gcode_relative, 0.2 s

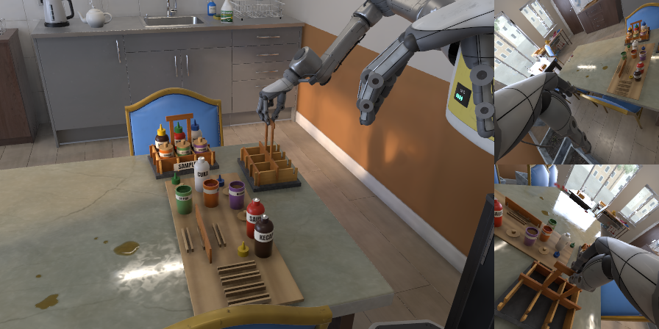R 495 -528 211, 9 3 -100, 98 19 9, 0, tips 17 43 134, 26 58 136, 7 59 135, -11 47 60. L 454 399 590, 0 0 -100, -91 42 0, 104, tips 9 10 133, 25 -112 135, 7 -113 135, -11 -113 131. Base. Camera 694 829 763, -8 -88 -47, -100 8 1

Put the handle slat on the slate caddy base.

T1 G91 G1 X0.5 Y-0.2 Z-4.1
